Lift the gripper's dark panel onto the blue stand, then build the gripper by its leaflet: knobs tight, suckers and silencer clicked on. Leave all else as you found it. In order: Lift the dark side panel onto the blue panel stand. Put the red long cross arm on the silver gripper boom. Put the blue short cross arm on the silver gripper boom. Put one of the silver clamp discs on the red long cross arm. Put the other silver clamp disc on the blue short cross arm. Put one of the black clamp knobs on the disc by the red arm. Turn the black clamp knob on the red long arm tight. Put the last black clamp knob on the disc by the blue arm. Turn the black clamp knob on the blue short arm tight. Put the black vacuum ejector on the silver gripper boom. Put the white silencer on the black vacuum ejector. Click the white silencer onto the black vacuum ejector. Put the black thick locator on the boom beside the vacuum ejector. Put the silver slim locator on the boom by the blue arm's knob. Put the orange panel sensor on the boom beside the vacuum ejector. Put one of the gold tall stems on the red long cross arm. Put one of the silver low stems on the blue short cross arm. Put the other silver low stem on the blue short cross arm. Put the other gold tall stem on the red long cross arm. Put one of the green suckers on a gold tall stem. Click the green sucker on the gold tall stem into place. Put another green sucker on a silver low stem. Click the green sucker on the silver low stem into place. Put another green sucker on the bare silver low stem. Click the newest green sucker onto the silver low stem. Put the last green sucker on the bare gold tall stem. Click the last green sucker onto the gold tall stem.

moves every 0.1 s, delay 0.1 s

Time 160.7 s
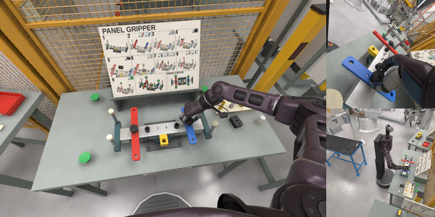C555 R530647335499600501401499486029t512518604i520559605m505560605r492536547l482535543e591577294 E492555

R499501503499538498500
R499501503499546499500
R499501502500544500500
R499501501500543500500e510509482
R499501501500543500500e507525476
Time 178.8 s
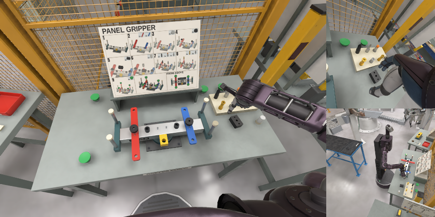C555 R577632344488599500574509566055t513505604i520573605m505573605r492534555l482533550e606573275 E492555

R527519504501520501500
R527523503501520501500
R527530503501520502500
R525539503501518502500
R521546502501515501500
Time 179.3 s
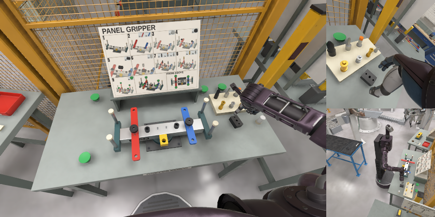C555 R591645346486599506592511537055t513505604i520573605m505573605r492534555l482533550e604577275 E492555

R512548501501509500500
R505539500
R501521499500501499500
R499505499
hold
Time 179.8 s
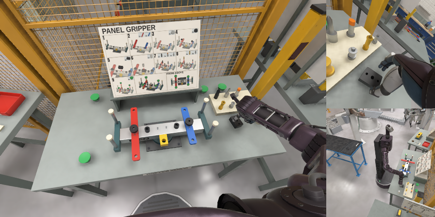C555 R596662347486599508596511527055t513505604i520573605m505573605r492534555l482533550e598587277 E492555

hold
R499516503501499501500t500506500i500494500m500495500e493506505
R499530506501498502500
R498526506t500506500i500495500m500495500
Rt500505500i500495500m500495500
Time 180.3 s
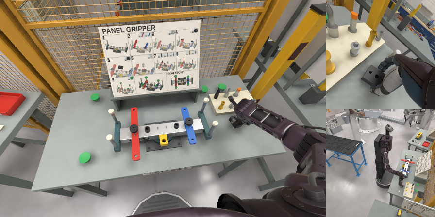C555 R596669348484598508595513528046t513510604i520568605m505569605r492534555l482533550e595590279 E492555

R499500500t500504500i500495500m500495500
Rt500504500i500495500m500495500
Rt500499500i500495500m500495500
Rt500503500i500499500m500499500
Rt501510499i499497500m500498499r500500499l500500499
Rt501517497i499496499m500496498r500500497l501500498
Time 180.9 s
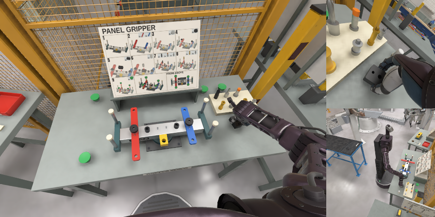C555 R595670348484598509595513529038t513512605i520563605m505563605r492534555l482533550e593591280 E492555

Ri499494499m500494498
Rt501516497i500491498m500492498l501500498
Rr500500498l500500498
Rr500500498l500500498
Rr500500498l500500498
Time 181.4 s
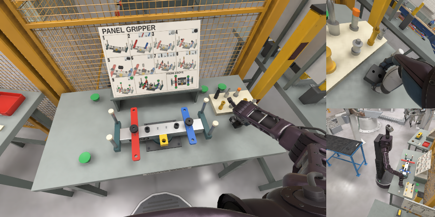C555 R596670348484598509595513529036t513515604i520563605m505563605r492534552l482533547e593591280 E492555

R499487500
R498465500r500500498l500501498
R496446501500499500500
R493439501500497500500
R489439502500495500500r500501499l500501499
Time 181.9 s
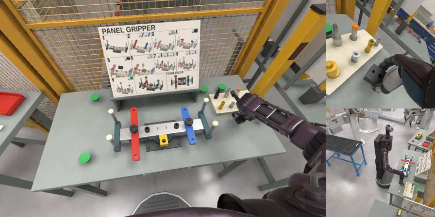C555 R595656349485598509595512529036t513515604i520563605m505563605r492534549l482534544e598586278 E492555

R484440504500494500500e513470501
R477444506499492500500e509469507
R470447508499489500500r499501499l500501499e506464512
R461455508499485500500e502465515
R455464507500482500500e496470519
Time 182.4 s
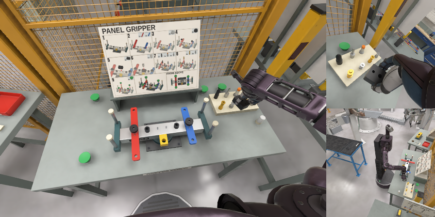C555 R585629351484599506590512542036t513515604i520563605m505563605r492535548l482535543e604571280 E492555

R449477506500479500500e493480518
R447487505500478501500e489485520
R447494503499478501500e487486521
R448497500500479500500e486485521
R448499497500479500500e485488520
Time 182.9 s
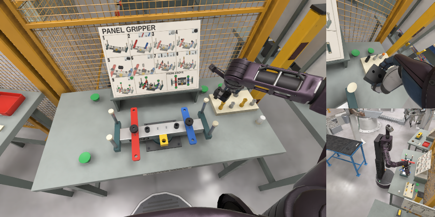C555 R560621354483599500570512570036t513515604i520563605m505563605r491535547l482536543e600561289 E492555

R449499494500479500500e486493517
R449499492500479500500
R450499489500479500500
R451500487500479500500
R451500484500479501500
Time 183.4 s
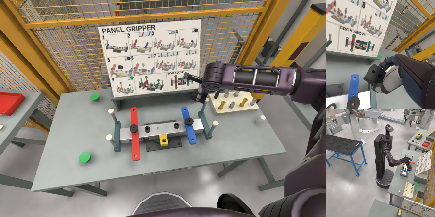C555 R536621350484599494541512590036t513515604i520563605m505563605r491535547l482536543e592558298 E492555

R451501482500479501500e482503514
R452502479500479500500e481503514
R452507476500478500500e479506514
R453514474500479500500e476510514
R456524474500480500500e476516512
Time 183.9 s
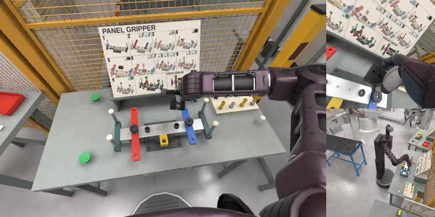C555 R513624340487599489506512599036t513515604i520563605m505563605r491535547l482536543e583561305 E492555

R463534476500483500500e477524508
R473543482500488501500e481529503
R485548489500494501500e486532498
R494540494e492527495
R498522497500499500500
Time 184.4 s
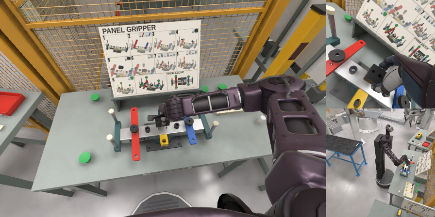C555 R499643331490599486484512598036t513515604i520563605m505563605r491535547l482536543e572572309 E492555

hold
hold
hold
R500503499501501500500
R500507498t502515497r500501499
R500509498501502501500
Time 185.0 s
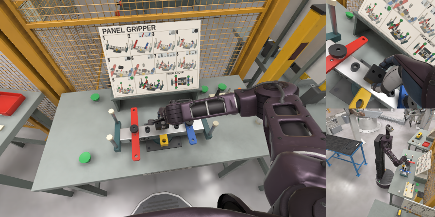C555 R499646331490599486484512598036t513515604i520563605m505563605r491535547l482536543e571576308 E492555

R500508498
R500505499
hold
R499500499
hold
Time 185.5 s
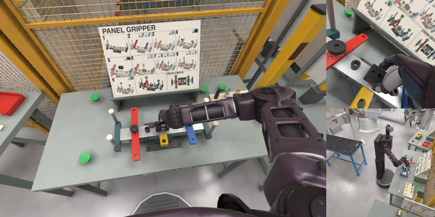C555 R499650331489599487486511598036t513515604i520563605m505563605r491536547l482536543e571579307 E492555

hold
R499497499
R499496499500500499500
R499499499
R499503498
hold
R499501499
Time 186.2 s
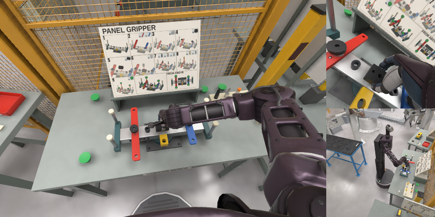C555 R499650331489599487486511598036t513515604i520563605m505563605r491536547l482536543e570579307 E492555

R499500499
hold
hold
R499505499
R499510499501499500500
R499509499
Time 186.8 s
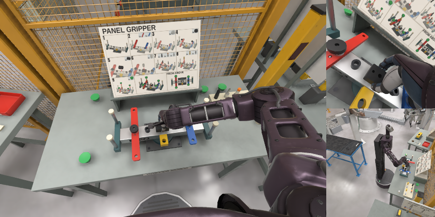C555 R499651331489599487486511598036t513515604i520563605m505563605r491536547l482536543e570580307 E492555

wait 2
Rt501512498i499493499m500494499
Rt500504500i500498500m500498500
Rt500499500i500501500m500501500
Rt500497500i500503500m500503500
Rt500495500i500505500m500505500
Rt500493500i500508500m500508500r500499503l500499503
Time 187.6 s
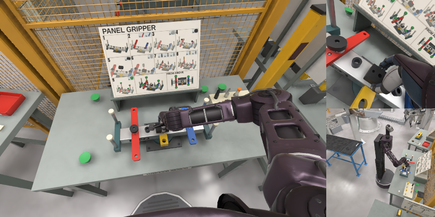C555 R499653331489599488485510598040t513512604i520565605m506566605r491536547l482536543e570581306 E492555

Rt499495500i500506500m500505500l501498504
Rr500498506l501497504
R499499499r500499503l500499504
hold
R499495499r500500502l500500502
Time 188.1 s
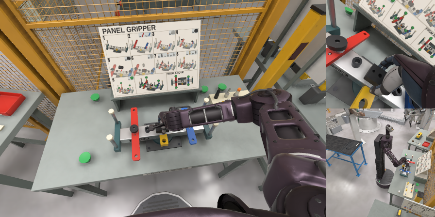C555 R499653331489599488485510598052t513507604i520572605m506571605r491534552l482533548e570581306 E492555

R500477500
R501456500e510474506
R503444502500501500500r500500502l501500501e511466507
R507442504500502499500e513464505
R515445508500505499500e517466500
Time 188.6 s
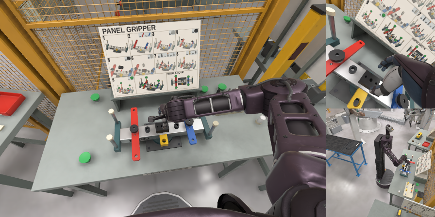C555 R500637331489599488486510598052t513507604i520572605m506571605r492534555l482533550e573573308 E492555

R523450511500507499500e520462497
R534461516501509499500e525464491
R542473519501511498500e529473485
R549488521501513498500e530487480
R552500521501514498500e527495479
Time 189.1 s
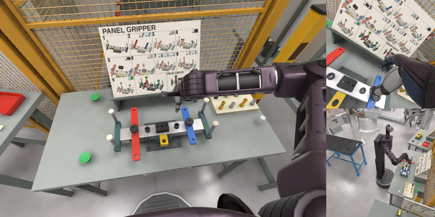C555 R516617339489599491500509600052t513507604i520572605m506571605r492534555l482533550e584557305 E492555

R552509519501514498500
R552512517501514498500
R553515515501515498500
R554514513501514498500
R555514512501514497500
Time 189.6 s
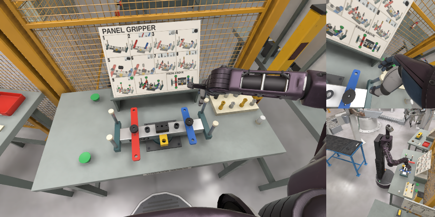C555 R542622348490599495524507597052t513507604i520572605m506571605r492534555l482533550e595557295 E492555

R554513510501514497500
R554514508501515497500
R554514506501515498500
R555514504501515498500
R555513503501514498500
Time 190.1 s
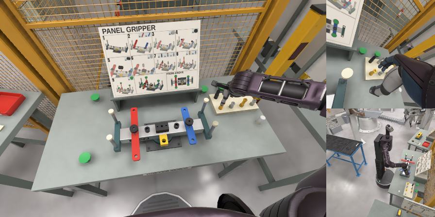C555 R569629353493600498547505588052t513507604i520572605m506571605r492534555l482533550e602559286 E492555

R555513501501514497500
R555514499500514497500e506500490
R554514497500514497500e504500493
R555514496500514497500e503502494
R554515494500514498500e502503496
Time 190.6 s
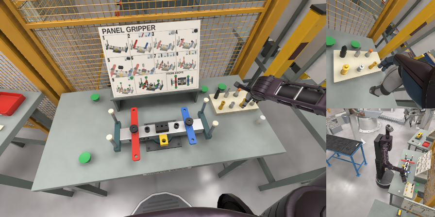C555 R597637354497600500567503574052t513507604i520572605m506571605r492534555l482533550e606560281 E492555

R553517492500514498500
R551521491501513498500
R547527490500512497500
R535535492500509498500
R521538495500505499500
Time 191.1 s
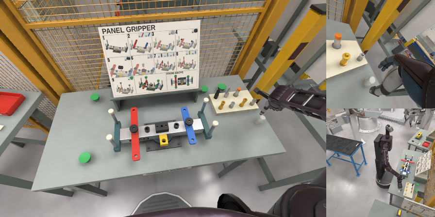C555 R622647350500600500582501558052t513507604i520572605m506571605r492534555l482533550e605563280 E492555

R508527498500502499500
R502511499
hold
hold
hold
